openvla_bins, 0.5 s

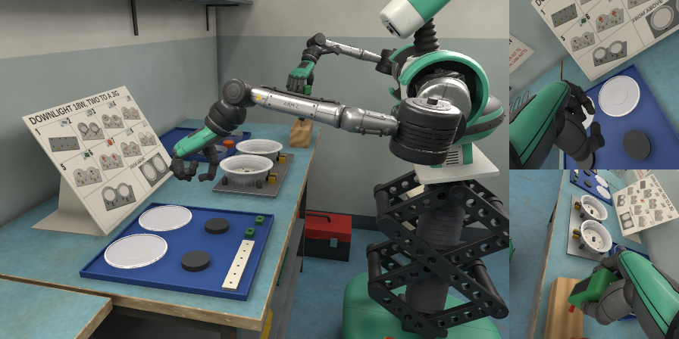R 183 -268 1436, 2 93 36, -61 29 -73, 35, tips 16 21 124, 20 71 125, 4 71 125, -13 67 121, -28 68 109. L -127 30 821, 0 93 36, 100 2 -5, 5, tips 17 -33 106, 18 -61 108, 7 -44 74, -10 -40 66, -21 -39 60. Base. Camera 1229, 0 -93 -36

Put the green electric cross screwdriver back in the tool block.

128 130 129 128 128 128 53 128 128 128 128 128 128 128 128 128 128 128 128 128 128 128 128 128 128 128 128 128 14 128 128 128 128 128 128 128 128 128 128 128 128 128 128 128 128 128 128
